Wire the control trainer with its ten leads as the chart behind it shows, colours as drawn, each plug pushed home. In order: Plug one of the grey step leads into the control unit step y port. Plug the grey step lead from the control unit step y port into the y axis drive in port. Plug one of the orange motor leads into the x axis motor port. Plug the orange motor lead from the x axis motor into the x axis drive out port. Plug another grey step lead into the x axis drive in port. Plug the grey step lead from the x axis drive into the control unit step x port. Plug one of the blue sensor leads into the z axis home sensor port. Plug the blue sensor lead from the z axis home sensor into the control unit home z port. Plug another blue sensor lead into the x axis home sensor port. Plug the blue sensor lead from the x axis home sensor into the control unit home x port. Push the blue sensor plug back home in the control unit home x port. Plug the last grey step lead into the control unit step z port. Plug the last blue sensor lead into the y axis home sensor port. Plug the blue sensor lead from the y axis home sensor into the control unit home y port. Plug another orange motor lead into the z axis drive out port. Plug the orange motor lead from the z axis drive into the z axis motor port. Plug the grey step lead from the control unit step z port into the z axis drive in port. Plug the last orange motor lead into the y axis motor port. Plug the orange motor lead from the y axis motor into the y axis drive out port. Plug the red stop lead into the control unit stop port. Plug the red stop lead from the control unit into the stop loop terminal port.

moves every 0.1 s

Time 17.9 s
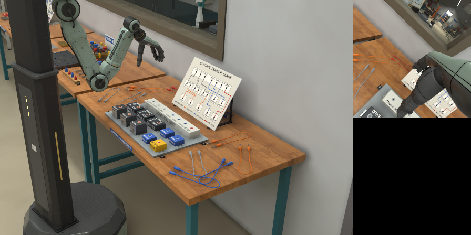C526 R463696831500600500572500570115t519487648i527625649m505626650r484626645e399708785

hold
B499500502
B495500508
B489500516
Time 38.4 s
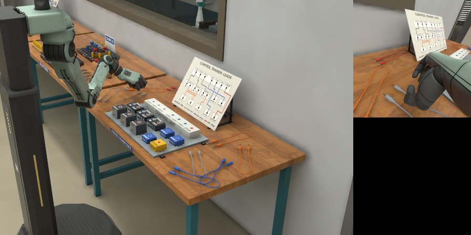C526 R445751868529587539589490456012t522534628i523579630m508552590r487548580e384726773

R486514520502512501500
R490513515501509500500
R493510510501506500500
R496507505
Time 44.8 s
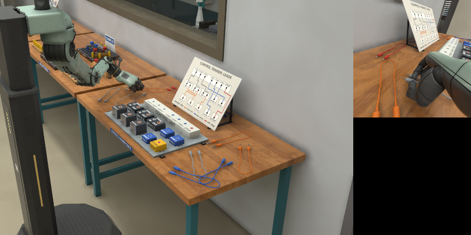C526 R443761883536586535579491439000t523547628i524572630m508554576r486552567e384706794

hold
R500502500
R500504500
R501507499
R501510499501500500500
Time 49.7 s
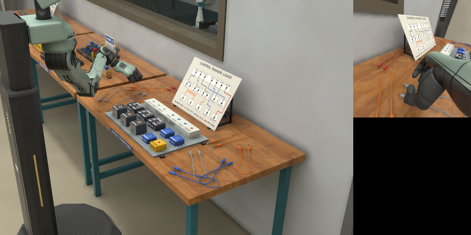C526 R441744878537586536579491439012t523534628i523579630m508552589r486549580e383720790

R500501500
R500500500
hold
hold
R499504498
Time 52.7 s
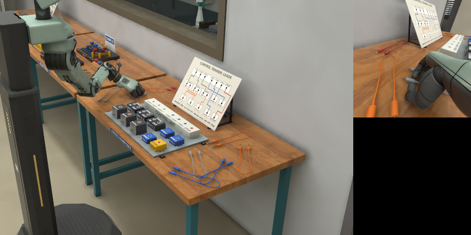C526 R443769882537585538581491442005t523539627i524575630m508553590r487549580e384720791

Rt498496502
hold
Rt499499501i500499500
Rt499503501i500495500
hold
Ri500495500
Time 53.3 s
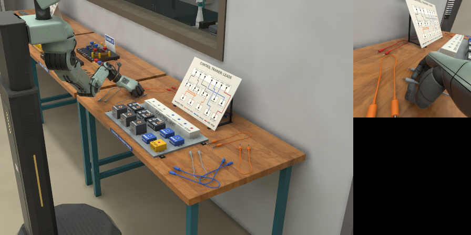C526 R443768883536585538581491442002t523541628i524572630m508553590r487549580e384720791

Rt499502500i500495500
Rt499502500i500495500
Rt499503500i500499500
Rt499500500i500499499r500500499
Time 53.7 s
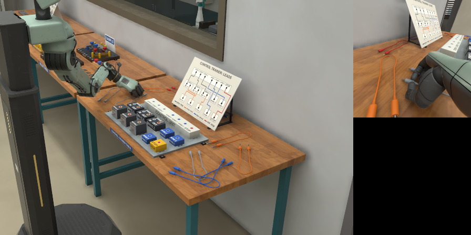C526 R443768883536585538581491442000t523543628i524568631m508553590r487549580e384720791

Rt500501499i501497498m500500496r500500497
Rr500500496
Rt500502499i501496498m500500496r500500496
Ri500497499m500500496r500500497
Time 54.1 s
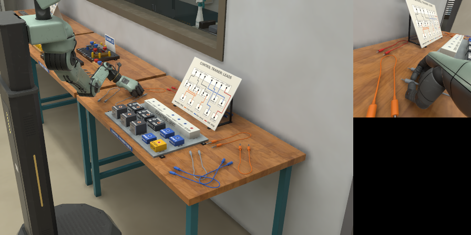C526 R443769883536585538581491442000t523542628i525567630m508553586r487549576e384720791

Rm500500496r500500497
Rm500500496r500500497
Rm500500496r500501497
Rt500504499i501496498r500501497
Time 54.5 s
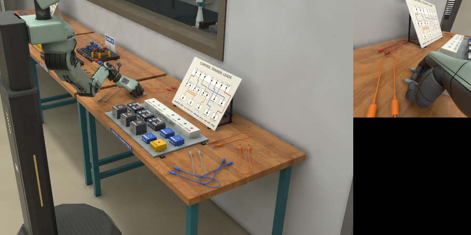C526 R443769883536585538581491442000t523542628i525567630m508553580r487549572e384720791

R500501500t500508497i501493496r500501498
R500499499t500510496i502490495m500500498r500501498
R501496499m500501498r500501498
R501493500t501509496i502491495m500501498r500501498
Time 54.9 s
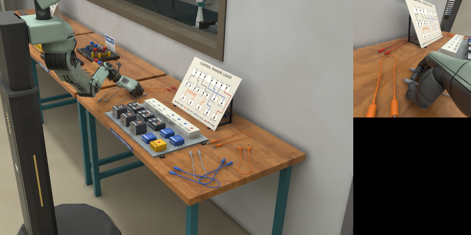C526 R443768882536585538581491442000t523543628i525567631m508553578r487550569e384720790

R500491500t501506498i501494497m500501498r500501498
R500490500t501505499i501495498
R500490500t500505498
R500490500
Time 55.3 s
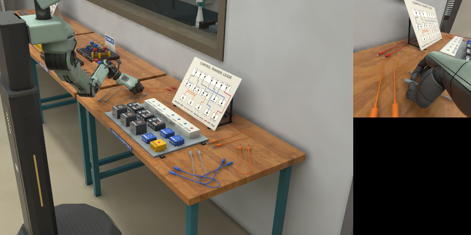C526 R443764882536585538581491442000t523543629i525567631m508554576r487551567e384720790

R500492500
R500495500
R500497500
R500498500
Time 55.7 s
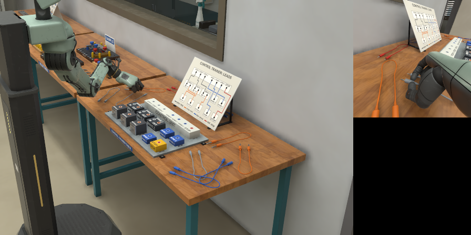C526 R443761883536585538581491442000t522543629i525567631m508554576r487551567e384720790

hold
hold
R501496499t501506497i500494497
R501491498499499500500i501493496
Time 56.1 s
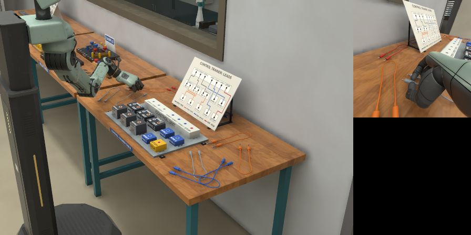C526 R443760882536585538581491442000t522543629i524567631m508554576r487551567e384720790

R503484495496498501500t501507496
R504479492494498501500t501508496i501492496
R506476489491497502500i501492496
R508475486488495502500t502510496i502491495
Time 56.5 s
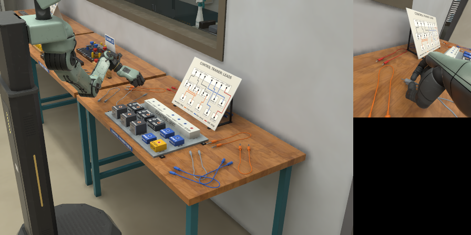C526 R445751878533590529584487447000t523543629i524567631m508554576r487551567e385720790

R509477484487494502500t502511495i502489494
R509481483486494503500t502513494i502488493
R510484482485494503500t502514493i503486492
R510485483485494503500t502516492i503485491
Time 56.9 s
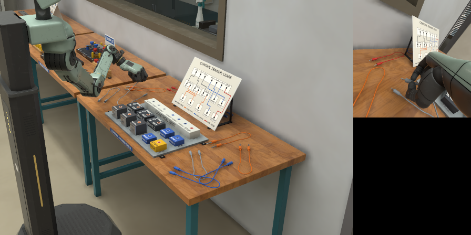C526 R449743870527596512589480460000t523543629i524567631m508554576r487551567e388720790

R510487483485494502500t502516491i503484490
R510489483485494502500i503484490
R509491483485495503500
R509491484486494503500
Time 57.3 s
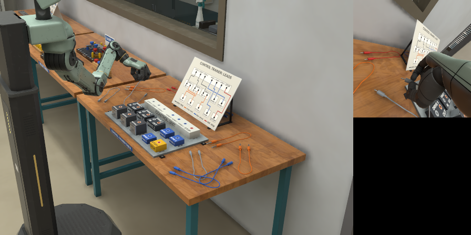C526 R453738861523597493593476473000t523544629i524567631m508554576r487551567e391718791

R509492484486494502500
R508494485486495502500t503515492i503486491
R506495488488495502500t503516491i503484490
R505496490490496502500t503514492i503486491
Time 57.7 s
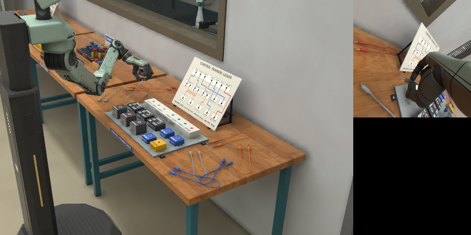C526 R456735855521595476596475486000t523544629i526567631m508554576r487551567e393718791

R504497493493498501500t502515491i502485490
R503498497496499500500t502514492i502486491
R501499499498499500500t502510495i502490494m500500499
Rt501507497i501492496
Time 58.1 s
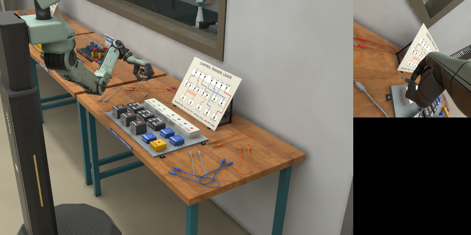C526 R457735853521593471596475489000t523544629i524567631m508554575r487551567e394717791

Rt501507496
hold
Rm500500501
R500496500e500496500
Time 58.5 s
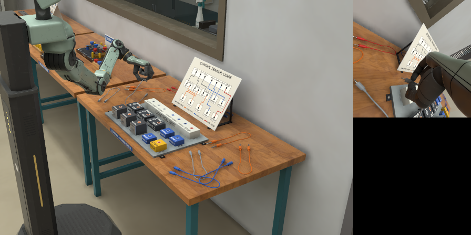C526 R457734853521593471596475489000t523543629i525567631m508554575r487551567e394717791

R500488500e500488500
R500479500e500481500
R500474499e501478501
R500475499e501478501
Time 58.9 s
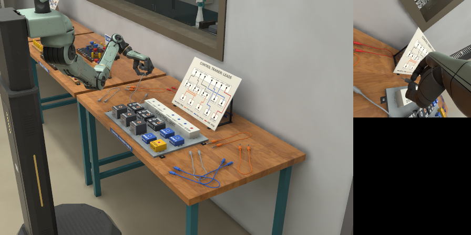C526 R457725853521593471596475489000t523543629i525567631m508554576r487551567e394710791

R500479500e500479500
R500480500e500480500
R500481500e500481500
R500483500e500482499
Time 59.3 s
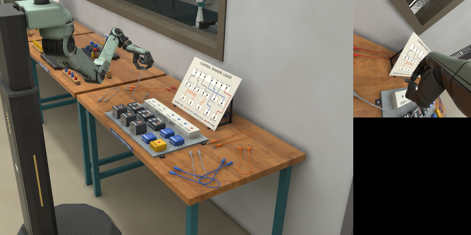C526 R457716853521593471596475489000t523543629i525567631m508554576r487551567e394701791

R500490500e500485498
hold
hold
hold
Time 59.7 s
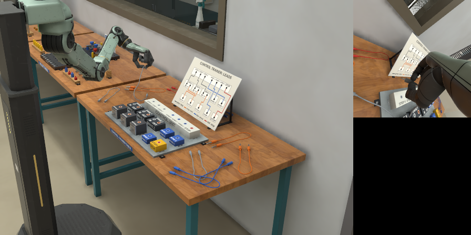C526 R457715853521593471596475489000t523543629i525567631m508554576r487551567e394697791

hold
hold
R501499497499499501500
R503501493497499501500
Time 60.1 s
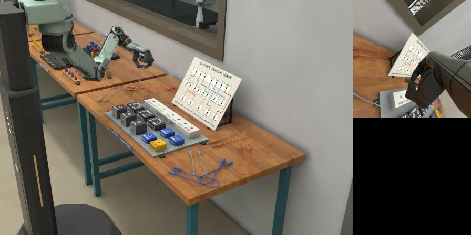C526 R458715852521593470596475490000t523543629i525567631m508554576r487551567e394698790

R506503488494498501500
R509504484491496502500
R512505478488495502500
R514507474485494503500t502509496
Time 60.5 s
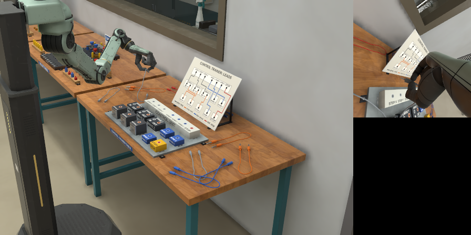C526 R462717843521588457597477500000t523543629i525567631m508554576r487551567e396700788

R515509471484493503500t502510495i502491495
R516510471484493503500t502512494i502489494
R516511470483493503500t502513493i503488492
R515512471483493503500t502515492i503486491
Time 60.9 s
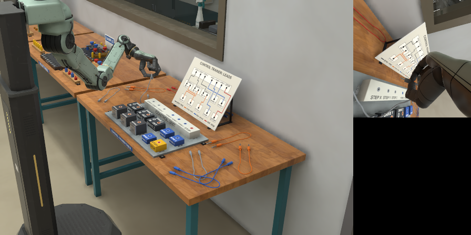C526 R469721830522576439597484516000t524543629i527567631m508554576r487551567e398706781

R515515471483493503500t502516491i502485490
R515517471484493503500i501484490
R514521473484493503500
R513524476485494502500
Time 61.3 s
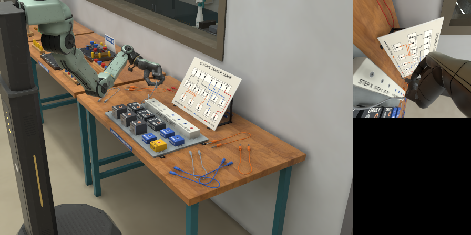C526 R476728817527560424596494529000t523544628i525566631m508554576r487551567e399712773

R510524481488495502500
R507521486491496502500t503515493i503487492
R504516491494497501500t502510495i502490494m500500499
R502510495497498500500t502507497i501493496r500501500
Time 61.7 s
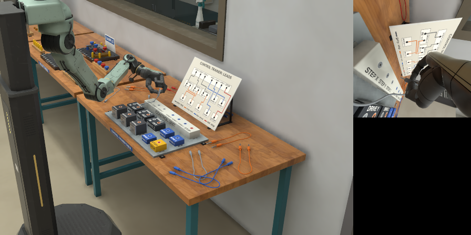C526 R479736811529551419594500534000t524544629i525567631m508554575r487551567e399716768

R501506498
hold
R500500500t501508496m500500501
hold
hold
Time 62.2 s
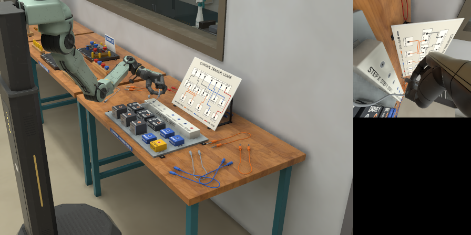C526 R479737811530550419594500535000t524543629i525567631m508554576r487552567e399716768

R500503500497500499500
R500506500494500498500
R499510501490500497500
R499513501487500497500
